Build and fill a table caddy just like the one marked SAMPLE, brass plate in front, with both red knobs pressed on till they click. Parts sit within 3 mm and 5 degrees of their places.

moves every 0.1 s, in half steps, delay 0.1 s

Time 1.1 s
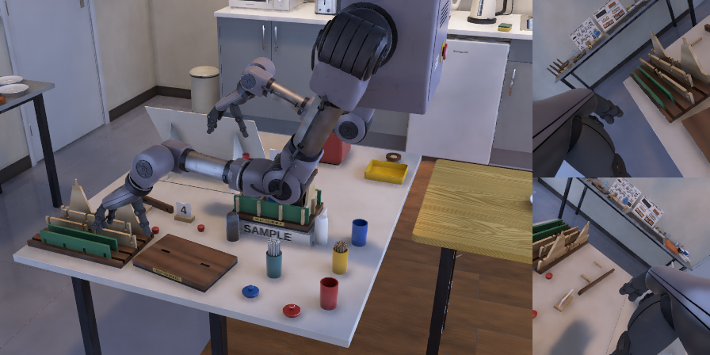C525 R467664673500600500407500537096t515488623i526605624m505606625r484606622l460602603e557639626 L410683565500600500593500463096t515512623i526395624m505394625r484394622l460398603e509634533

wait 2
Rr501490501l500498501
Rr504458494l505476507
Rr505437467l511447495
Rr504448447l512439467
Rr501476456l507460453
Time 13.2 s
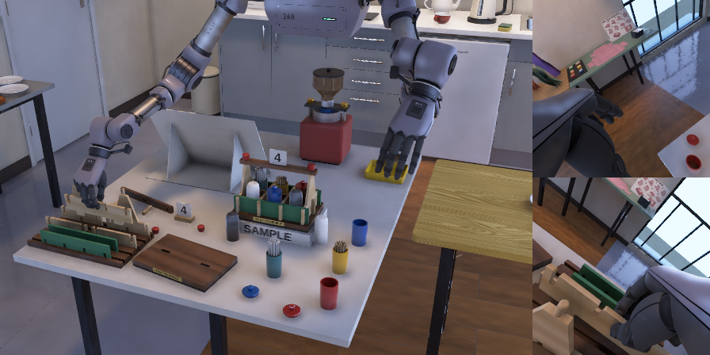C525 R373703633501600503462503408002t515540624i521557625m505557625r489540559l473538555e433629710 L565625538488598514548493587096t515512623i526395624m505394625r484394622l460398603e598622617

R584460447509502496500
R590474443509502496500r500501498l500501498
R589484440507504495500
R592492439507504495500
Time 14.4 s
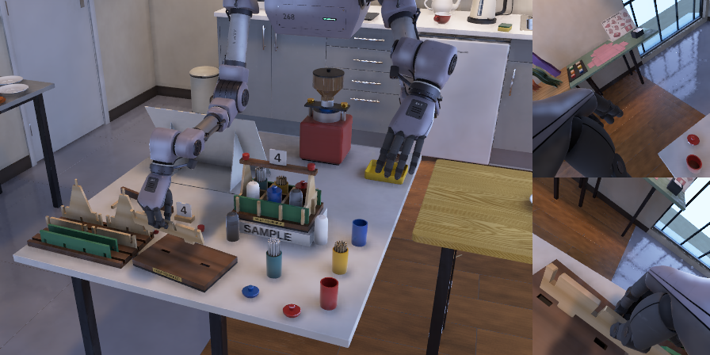C525 R430702598512597521456524413002t515540624i521557625m505557625r488543556l472540551e470638681 L565625538488598514548493587096t515512623i526395624m505394625r484394622l460398603e598622617

R540552475
R519544490
R503524499500500500500
R500508500
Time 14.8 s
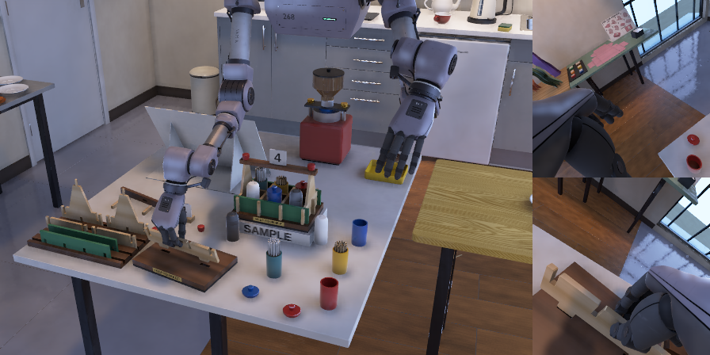C525 R437713594514596524456527414002t515540624i521557625m505557625r488543556l472540551e475635673 L565625538488598514548493587096t515512623i526395624m505394625r484394622l460398603e598622617

hold
hold
R501506503497502501500
R502512505495504502500
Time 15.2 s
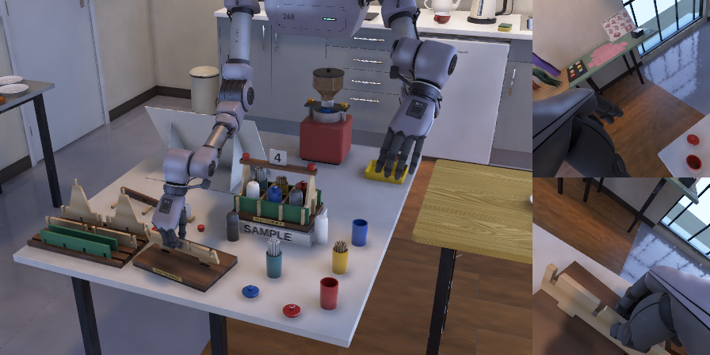C525 R437713593514596523456527414002t515540624i521557625m505557625r488543556l472540551e475635672 L565625538488598514548493587096t515512623i526395624m505394625r484394622l460398603e598622617

R503514506
R502512501
R498506495
R497502494
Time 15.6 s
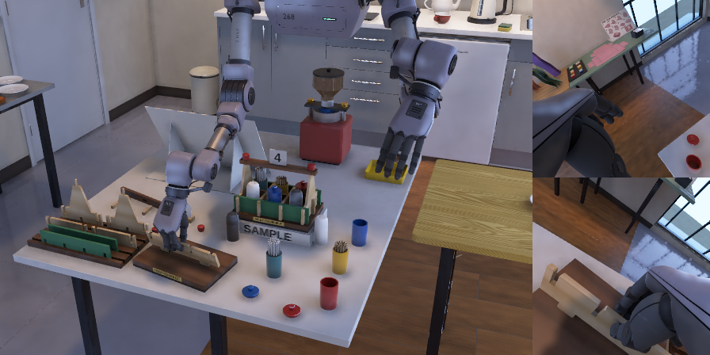C525 R438716594513597521454525415002t515540624i521557625m505557625r488543556l472540551e475635673 L565625538488598514548493587096t515512623i526395624m505394625r484394622l460398603e598622617

R498502499496500503500
R501500503490500506500
R506502510483500511500
R510502516477500515500
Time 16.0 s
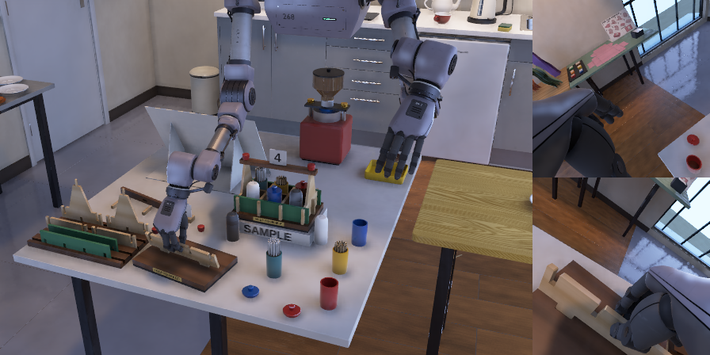C525 R437716594510598516454519414002t515540624i521557625m505557625r488543556l472540551e476636674 L565625538488598514548493587096t515512623i526395624m505394625r484394622l460398603e598622617

R510506519475500514500
R510510519475500514500
R509512514481500510500
R508516511490500506500t503524489i499484493
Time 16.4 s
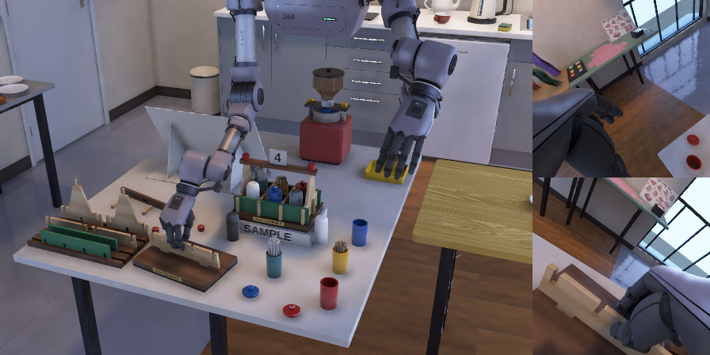C525 R439717596500600499453499412002t515540624i521557625m505557625r488543556l472540551e482640686 L565625538488598514548493587096t515512623i526395624m505394625r484394622l460398603e598622617

hold
R500502500
hold
hold
Rt501513495i499492497m500493497
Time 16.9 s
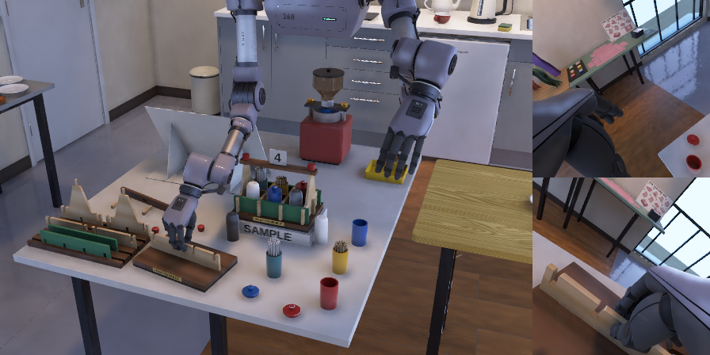C525 R440718597498600496453496412002t515540624i521557625m505557625r488543556l472540551e483641688 L565625538488598514548493587096t515512623i526395624m505394625r484394622l460398603e598622617

Rt500501500i500499500m500499500
Rt500499500i500501500m500501500
Ri500501500
R499502502t500500499i500501500m500501500
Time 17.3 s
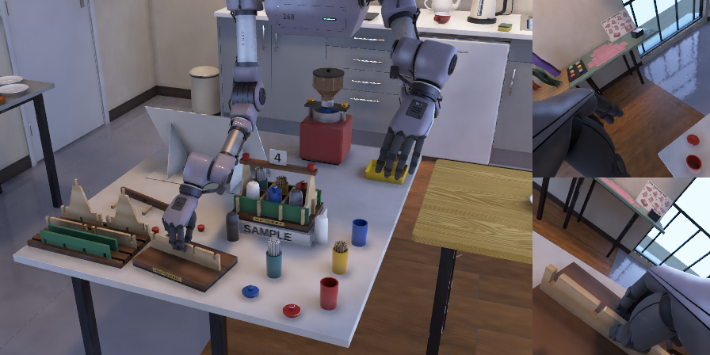C525 R440718597498600496453496412006t515537624i521558625m505558625r488543556l472540551e483641688 L565625538488598514548493587096t515512623i526395624m505394625r484394622l460398603e598622617

Ri500501500m500501500
Rt500496500i500505500m500505500
R500500500t500496500
Rt500496500i500503500m500503500r500500501l500500501
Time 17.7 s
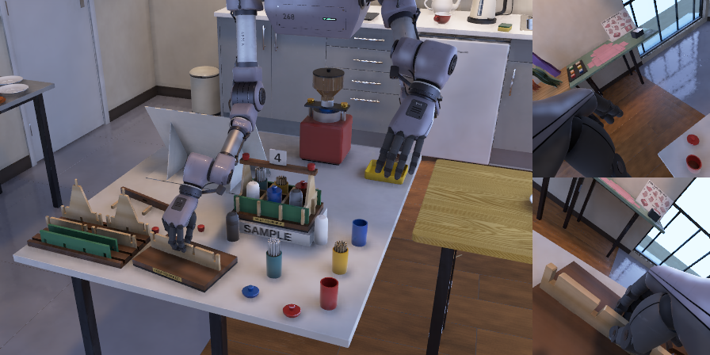C525 R440719597498600496453496412011t515535624i522561625m505561625r488543556l472540551e483641688 L565625538488598514548493587096t515512623i526395624m505394625r484394622l460398603e598622617

Rt500497500i500500499r500498504l500498504
R500488500t500497500i500501500m500501500r500497506l500499504
R499466502i500501500r500498507l500499505
R486448511r500499506l500499504
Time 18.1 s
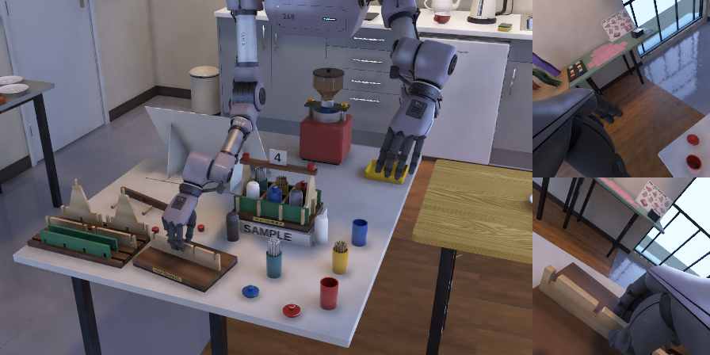C525 R439717597498600496453496412017t515532624i522563625m505563625r489540561l473539555e483641688 L565625538488598514548493587096t515512623i526395624m505394625r484394622l460398603e598622617

R464436522500498500500l500499504
R441434535t500499501l500499503
R428442544501496498500
R423452548
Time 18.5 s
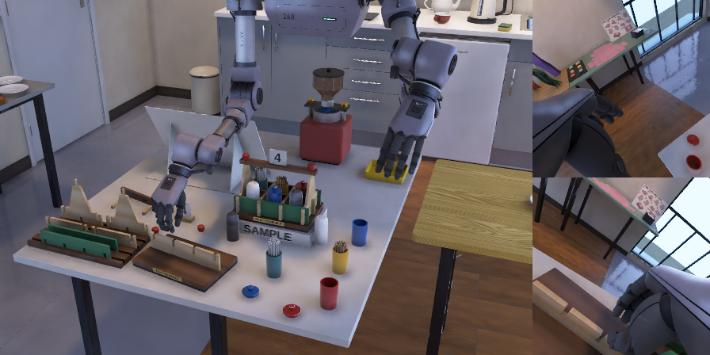C525 R431703603498600496454495411019t515530624i522564625m505564625r489540565l473538559e481642695 L565625538488598514548493587096t515512623i526395624m505394625r484394622l460398603e598622617

R418458550503496499500
R416464553
R414466553502498501500
R416470553500498500500
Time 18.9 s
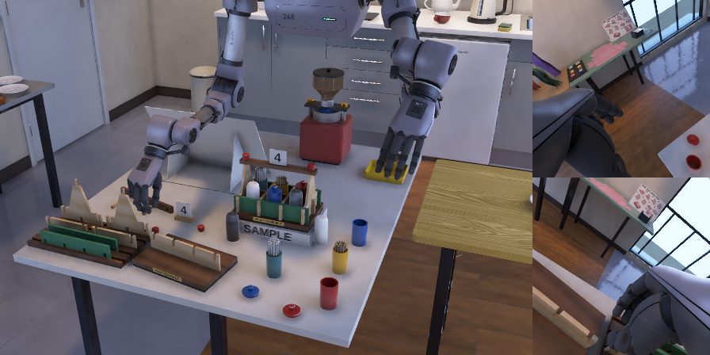C525 R413695614499600497456497410019t515530625i522564625m505564625r489540566l473538560e466642706 L565625538488598514548493587096t515512623i526395624m505394625r484394622l460398603e598622617

R414472553501496498500
R412474553503496499500
R413478554
R415480555500498500500
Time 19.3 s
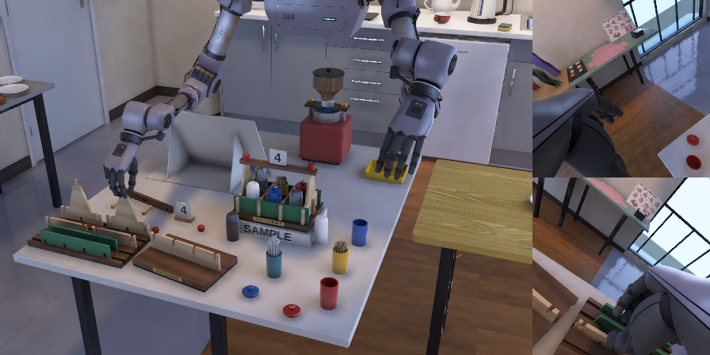C525 R395689625499600498458498409019t515530625i522564625m505564625r489540566l473538560e447636718 L565625538488598514548494587096t515512623i526395624m505394625r484394622l460398603e598622617

R413484556501496498500
R412486553
R412488553502498501500
R413494556502496501500
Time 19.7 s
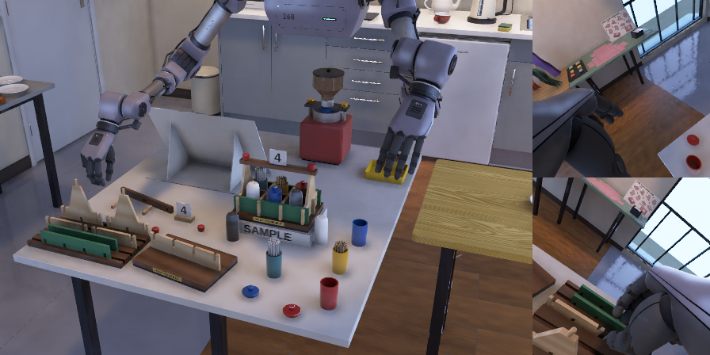C525 R376686637500600499460499408019t515530625i522564625m505564625r489540566l473538560e430625727 L565625538488598514548494587096t515512623i526395624m505394625r484394622l460398603e598622617

R410500557
R414510553500498500500
R427524546500498500500
R444536534
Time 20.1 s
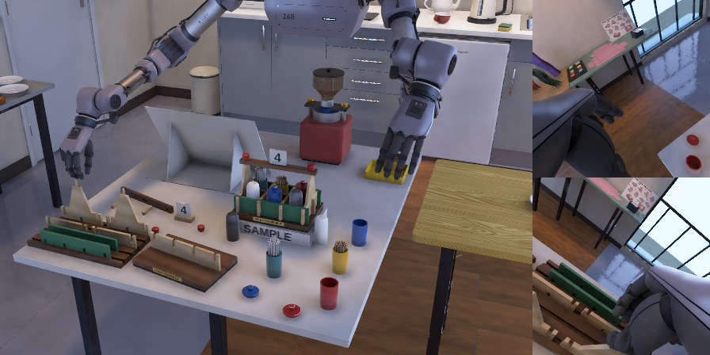C525 R358687649500600499462499407019t515530625i522564625m505564625r489540566l473538560e420615729 L565625538488598514548493587096t515512623i526395624m505394625r484394622l460398603e598622617

R469540520502500501500
R493532505
R500516500
hold
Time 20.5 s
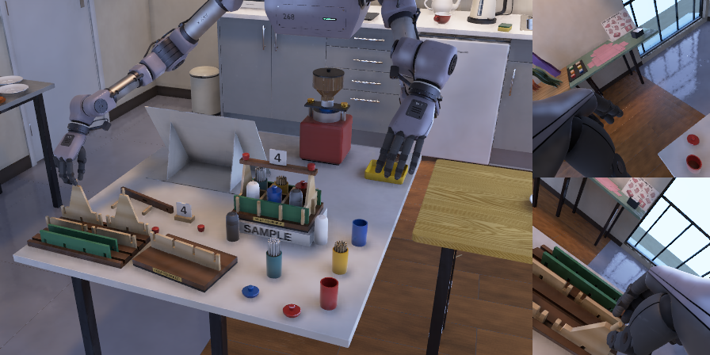C525 R352694652500600500463500407019t515530625i522564625m505564625r489540566l473538560e419616723 L566625538488598514548493587096t515512623i526395624m505394625r484394622l460398603e598622617

hold
hold
R503518499500498500500
R501534498
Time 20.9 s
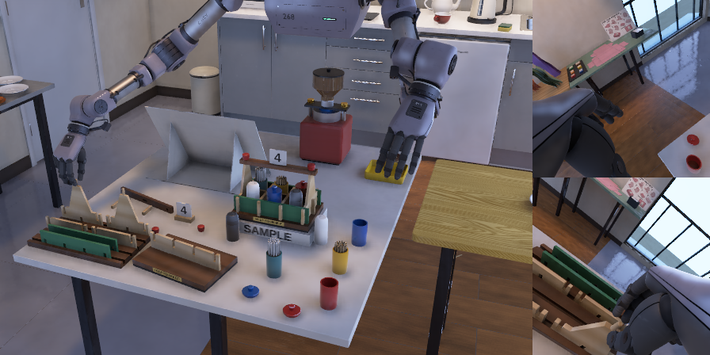C525 R352694652500600500463500407019t515530625i522564625m505564625r489540566l473538560e419616722 L565625538488598514548493587096t515512623i526395624m505394625r484394622l460398603e598622617

R501542498
R500542500
R499540502
R500532500
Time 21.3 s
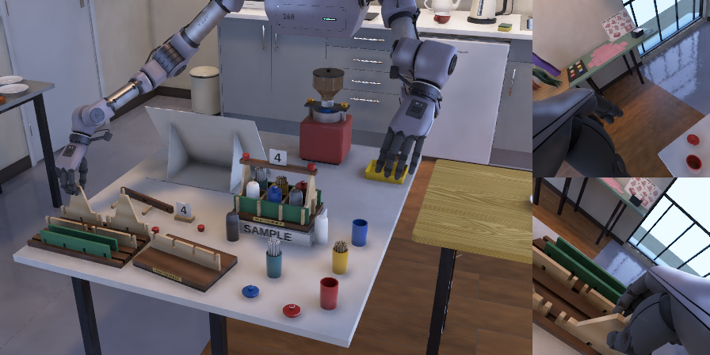C525 R352703652500600500463500407019t515530625i522564625m505564625r489540566l473538560e421619715 L565625538488598514548493587096t515512623i526395624m505394625r484394622l460398603e598622617

R500518500
hold
hold
R500500500t500503500i500499500m500499500
Rt500506500i500495500m500495500
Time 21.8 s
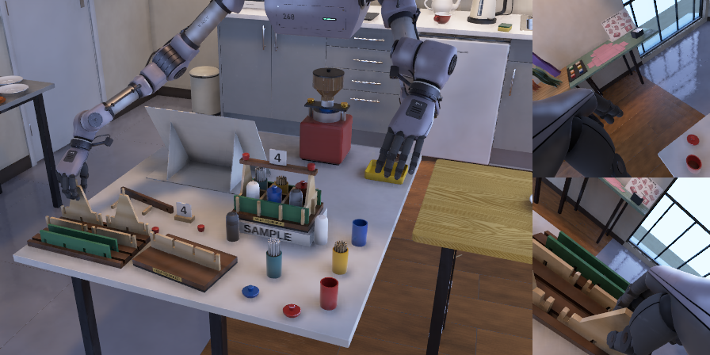C525 R352706652500600500463500407019t515530625i522564625m505564625r489540566l473538560e421620711 L565625538488598514548493587096t515512623i526395624m505394625r484394622l460398603e598622617

Rt500506500
Rt500506500i500495500m500495500
Rt500506500i500495500m500495500
Rt500506500i500495500m500495500
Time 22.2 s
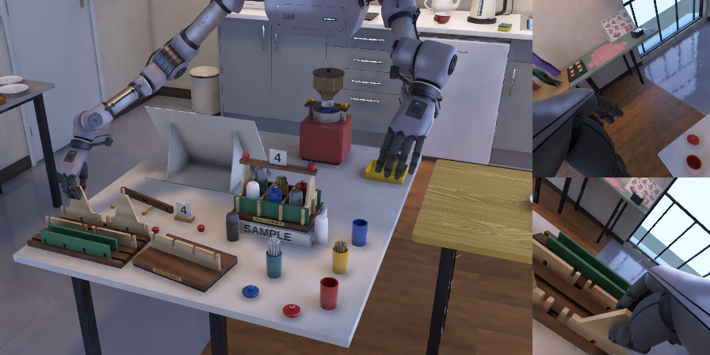C525 R352706652500600500463500407007t515536625i521559625m505558625r489540566l473538560e421620711 L565625538488598514548493587096t515512623i526395624m505394625r484394622l460398603e598622617

Rt500501499m500499500
Rt501509496i500497498m500497498l500500499
Rt502517493i500494497m500494496r500500497l500500497
Rt503523491i499491496m500491495
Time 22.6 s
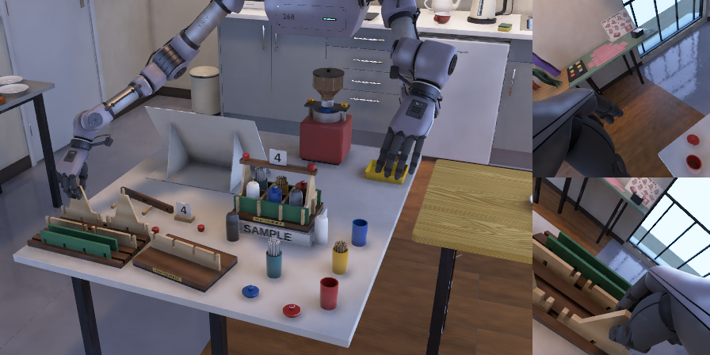C525 R352707652500600500463500407004t515537625i521557625m505557625r489540565l473538559e421620711 L565625538488598514548493587096t515512623i526395624m505394625r484394622l460398603e598622617

R500496500t503521492r500500497
R498478499r500500497l500500498
R498456499501498498500i499490496l500500498
R500432500500488500500t503519492r500500497l500500498
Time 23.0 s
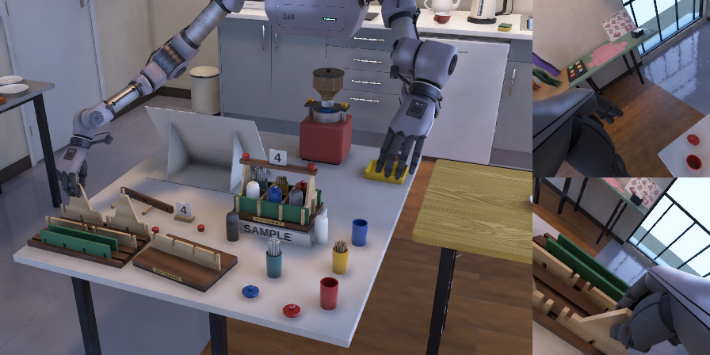C525 R352703652500600500464500407003t515539624i521557625m505557625r489540561l473538556e421620713 L566625538488598514548493587096t515512623i526395624m505394625r484394622l460398603e598622617

R505414498500478500500r500501497l500500498
R513404493500470500500
R521404486498466499500r500501498l500501498
R531410480498464499500
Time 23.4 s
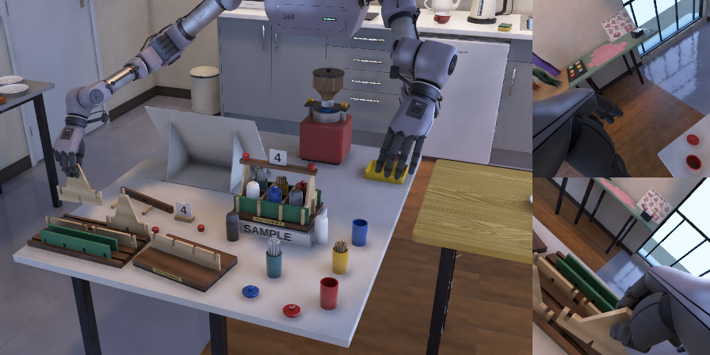C525 R354685651499600500480500402003t515539624i521557625m505557625r488541558l473538554e416612725 L565625538488598514548493587096t515512623i526395624m505394625r484394622l460398603e598622617

R540416475498462499500r500501498l500501498
R547430470501462498500
R555442463501462498500
R564454459498462499500t502519493r500501499l500501499
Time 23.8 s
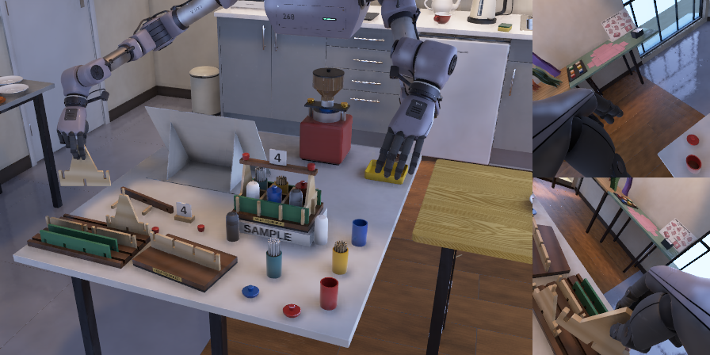C525 R363669646499600500507500400003t515539624i521557625m505557625r488542556l473539552e409601731 L565625538488598514548493587096t515512623i526395624m505394625r484394622l460398603e598622617

R568466456498464499500
R569480457498464499500
R571490454498464499500
R574498453500464500500
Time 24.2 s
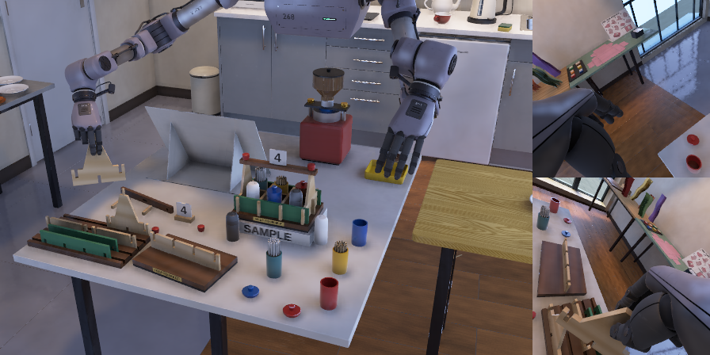C525 R377663637499600499534499406003t515539624i521557625m505557625r488543555l472540551e410603728 L565625538488598514548493587096t515512623i526395624m505394625r484394622l460398603e598622617

R571506454500464500500
R573514454499462497500
R570522455501464498500
R571528454500464500500
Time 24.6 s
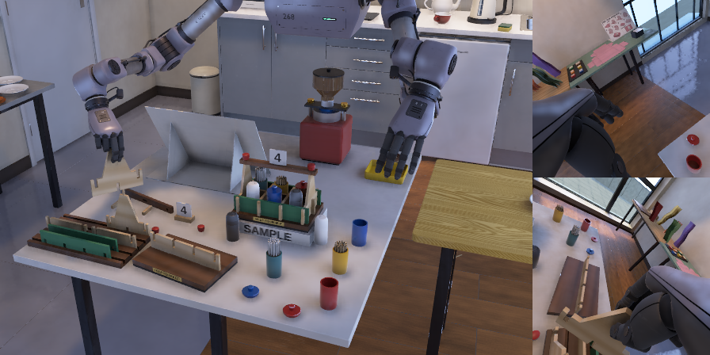C525 R393665627500600498558499418003t515539624i521557625m505557625r488543555l472540551e416614717 L565625538488598514548493587096t515512623i526395624m505394625r484394622l460398603e598622617

R571534454500464500500
R570544455500464500500
R569550457498464499500
R562558462498468499500
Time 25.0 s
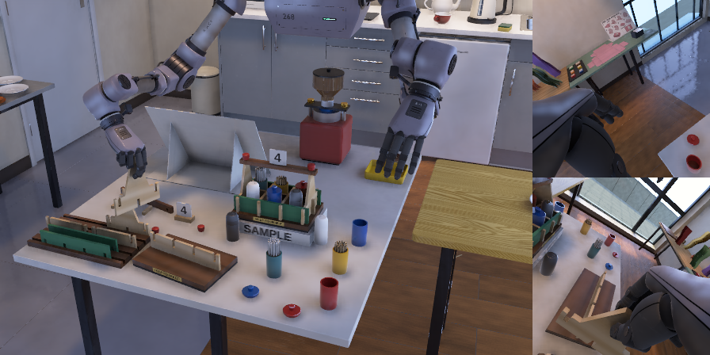C525 R408673617500600497578498437003t515539624i521557625m505557625r488543555l472540551e428625701 L565625538488598514548493587096t515512623i526395624m505394625r484394622l460398603e598622617

R550564469499472502500
R531558480499480502500
R514542491500488500500
R501522498
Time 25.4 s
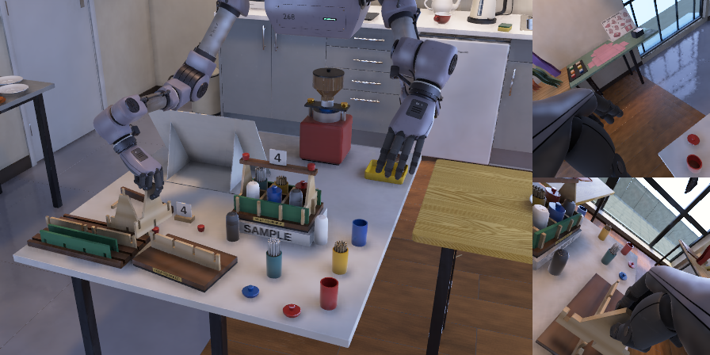C525 R417686611501600497588498452003t515539624i521557625m505557625r488543555l472540551e439630688 L566625538488598514548493587096t515512623i526395624m505394625r484394622l460398603e598622617

R500506500
hold
hold
R497510501502502501500
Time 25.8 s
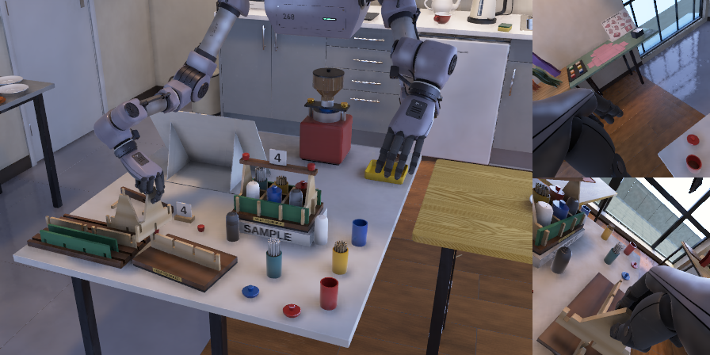C525 R417688611501600497588498453003t515539624i521557625m505557625r488543555l472540551e440629686 L565625538488598514548493587096t515512623i526395624m505394625r484394622l460398603e598622617

R496520500504504500500
R497526501
R497532501
R500540500
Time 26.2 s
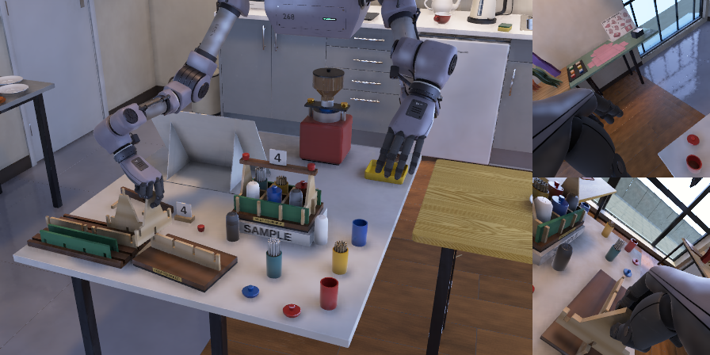C525 R417692611501600499587499452003t515539624i521557625m505557625r488543555l472540551e440629684 L565625538488598514548493587096t515512623i526395624m505394625r484394622l460398603e598622617

R501542498
R501540498
R499536502
R499522502
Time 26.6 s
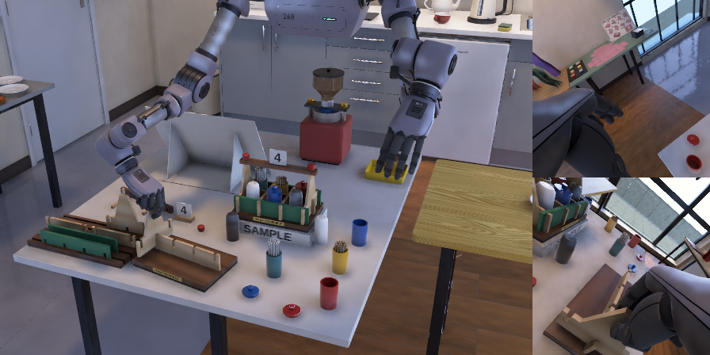C525 R417701611501600499587498452003t515539624i521557625m505557625r488543555l472540551e441628680 L565625538488598514548493587096t515512623i526395624m505394625r484394622l460398603e598622617

hold
R500500500
hold
Rt502514495i499492497m500493497
Rt501505499i500497499m500498499
Rt500499500i500501500m500501500
hold
Ri500501500m500501500
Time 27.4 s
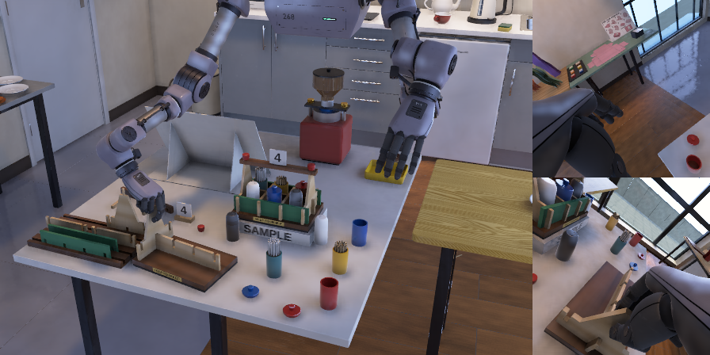C525 R417703611501600499587499452006t515537625i521558625m505558625r488543555l472540551e441628679 L565625538488598514548493587096t515512623i526395624m505394625r484394622l460398603e598622617

Rt500499500i500501500m500501500
Rt500497500i500503500m500503500
Rt500493500i501505500m500505500r500499503l500499502
Rr500499505l500499504
Rt500496500i500502500m500502500r500499505l500499504
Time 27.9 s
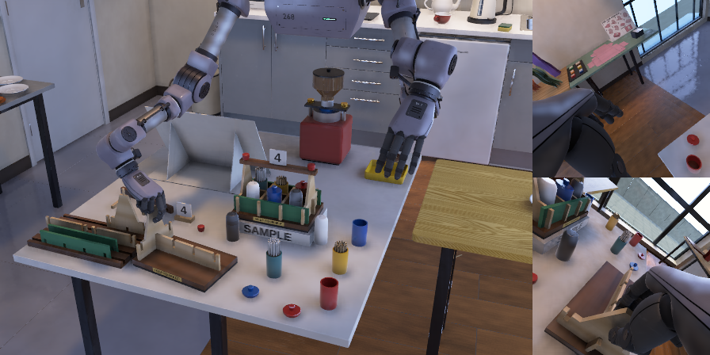C525 R417703611501600499587499452014t515533625i522562625m505562625r488542557l472539552e441628679 L565625538488598514548493587096t515512623i526395624m505394625r484394622l460398603e598622617

R500498500r500499506l500499505
R500482500r500499505l500499504
R500466500r500499505l500499504
R500452500
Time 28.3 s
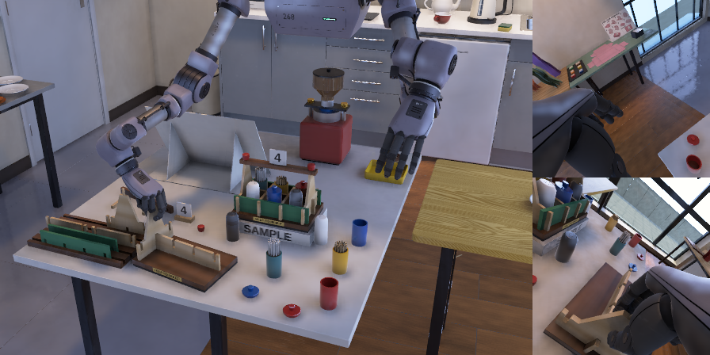C525 R417700611501600499587499452018t514530625i522563625m505563625r489541564l473538558e441628680 L565625538488598514548493587096t515512623i526395624m505394625r484394622l460398603e598622617

R500442500
R499448502
R500464500
R500482500
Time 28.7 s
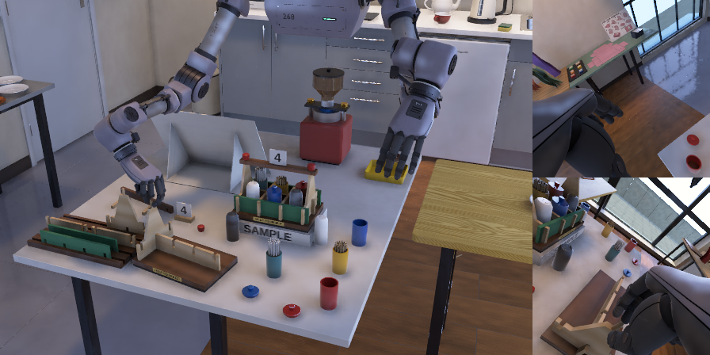C525 R417689611500600499587499452018t514530625i522563625m505563625r489540566l473538559e440629685 L565625538488598514548493587096t515512623i526395624m505394625r484394622l460398603e598622617

hold
hold
hold
R500498500 L500498500
R500488500e498488499 L500490500e500490500
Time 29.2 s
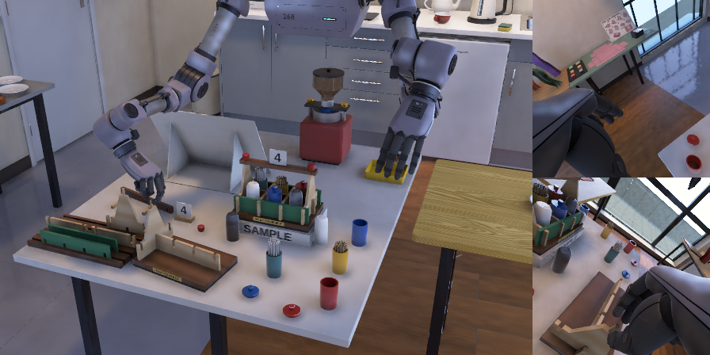C525 R417688611501600499587499452018t514530625i522563625m505563625r489540566l473538559e440629685 L565625538488598514548493587096t515512623i526395624m505394625r484394622l460398603e598622617

R500474500e499472497 L500474500e500472500
R499460497e499458497 L500460500e500460500
R501458498e501456498 L500458500e500458500
R500464500e500462500 L500464500e500464500
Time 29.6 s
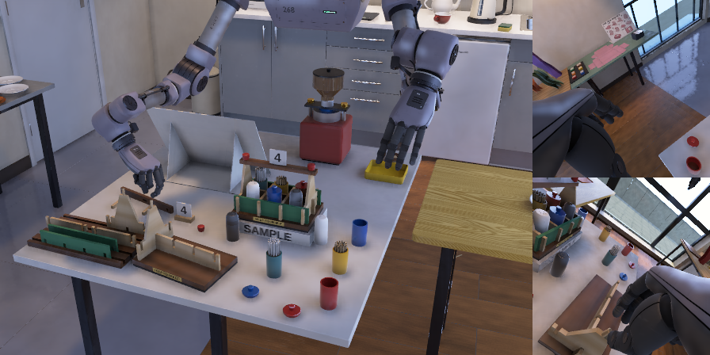C525 R417681611501600499587499452018t514530625i522563625m505563625r489540566l473538559e439624685 L565619538488598514548494587096t515512623i526395624m505394625r484394622l460398603e598617616

R500482500e500478500 L500480500e500478500
hold
hold
L500500500
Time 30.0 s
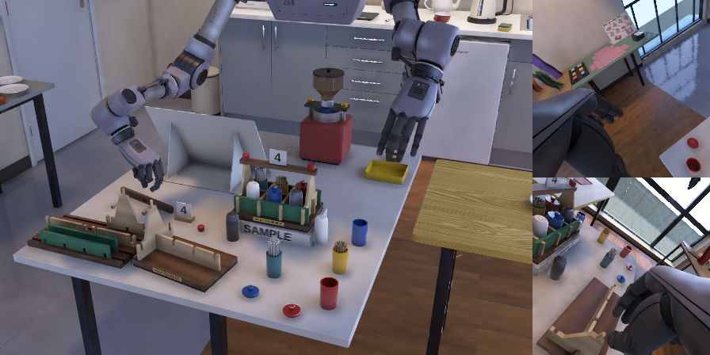C525 R417678611501600499587499452018t514530625i522563625m505563625r489540566l473538559e440619685 L565615538488598514548493587096t515512623i526395624m505394625r484394622l460398603e598612617

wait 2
B499498503
B496494510
R499500502 B493488519
B489482529
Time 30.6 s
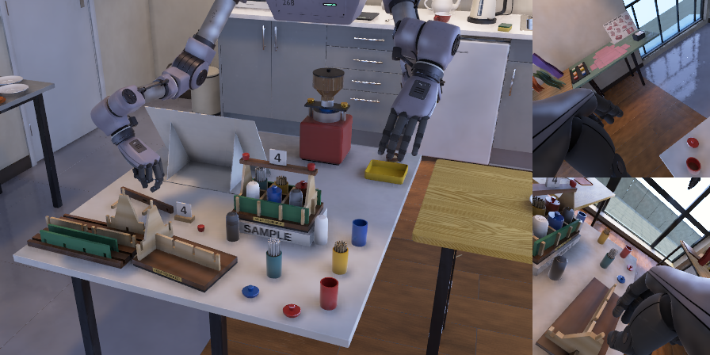C525 R417678610501600499588499453018t514530625i522563625m505563625r489540566l473538559e439619685 L567615539488598514547494588096t515512623i526395624m505394625r484394622l460398603e598612618

B486476537
B483470546
B481466553
B479462560
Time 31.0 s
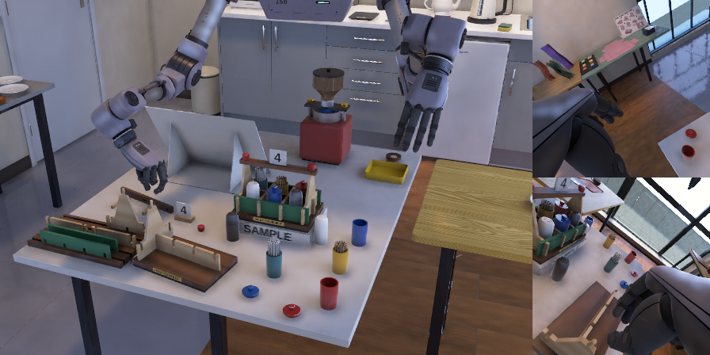C525 R420678607501600499593499462018t514530625i522563625m505563625r489540566l473538559e434619683 L576615552487598512538494592096t515512623i526395624m505394625r484394622l460398603e599612634

B478457566
B476453572
B474451575
B473448580
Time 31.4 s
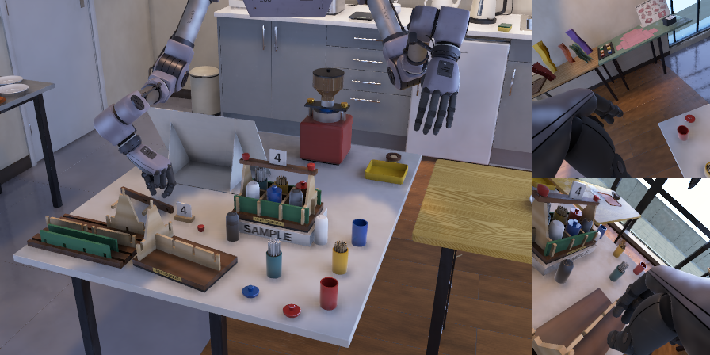C525 R426678601501600499598499481018t514530625i522563625m505563625r489540566l473538559e425619678 L590615577484598509519494598096t515512623i526395624m505394625r484394622l460398603e597612662

B473448580
B473447581
B472447581
B473448580
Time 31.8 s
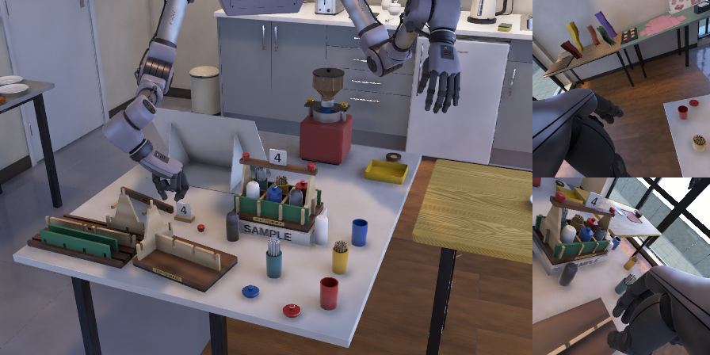C525 R435678595501600499600499505018t514530625i522563625m505563625r489540566l473538559e415619669 L600615611483598505495494600096t515512623i526395624m505394625r484394622l460398603e586612695

B473448580
B474450577
B475453572
B477457566
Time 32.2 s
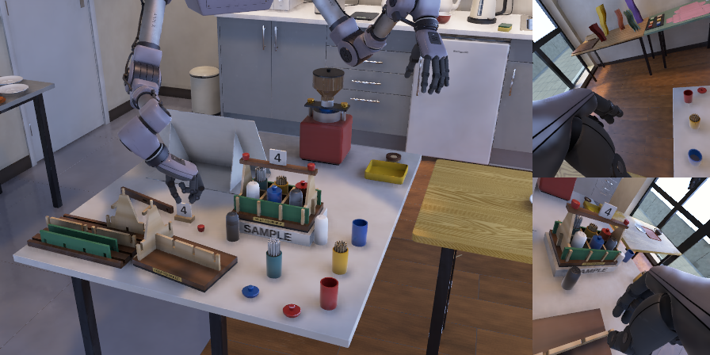C525 R445678591501600500596499529018t514530625i522563625m505563625r489540566l473538559e408619659 L601615646482598501471494596096t515512623i526395624m505394625r484394622l460398603e568612725

B480462559
B481465554
B483471546
B486477537
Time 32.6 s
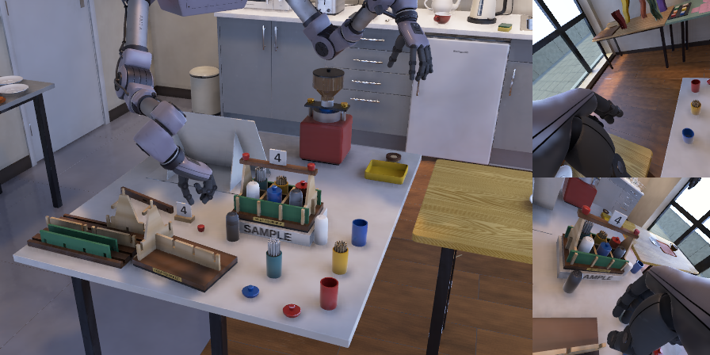C525 R452678590501600500589499546018t514530625i522563625m505563625r489540566l473538559e404619650 L596615673482598498454494589096t515512623i526395624m505394625r484394622l460398603e549612744

B490482529
B493487521
B496493511
hold
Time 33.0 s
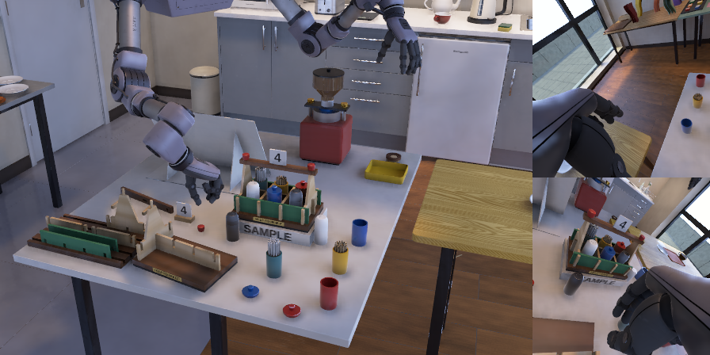C525 R456678590501600500584499554018t514530625i522563625m505563625r489540566l473538559e403619645 L592615686482598496446494584096t515512623i526395624m505394625r484394622l460398603e539612752

hold
hold
hold
hold
